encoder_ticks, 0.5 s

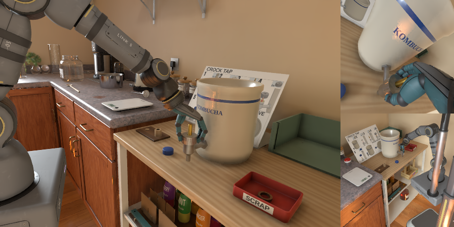R joints -14 15 -9 112 -31 22 50, 529 18 951, -1 1 -100, 95 -32 -1, 38, tips 13 14 104, 20 65 105, 6 65 106. Torso joints 535. Base. Camera 257 -519 1203, 35 89 -28, 93 -35 3
1894,2216,1949,3325,1692,2301,2620,38,13,14,104,20,65,105,6,65,106,535,0,0,2048

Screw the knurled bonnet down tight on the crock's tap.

1702,2374,1827,3115,1668,2709,3183,24,16,41,97,18,50,102,5,50,101,535,0,0,2048
